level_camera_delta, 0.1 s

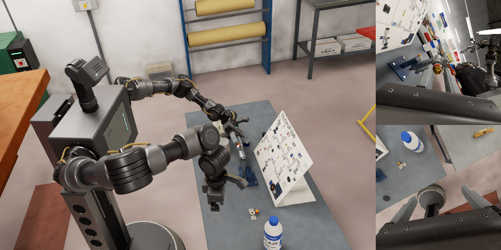R -5 892 714, 0 100 0, -17 0 -99, 110. L 111 1086 1236, 11 0 -99, -61 -79 -6, 29. Base. Camera 1967, -7 61 79, 99 12 0

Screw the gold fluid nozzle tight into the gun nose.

R500500500 L499500501496500535500 B500500500
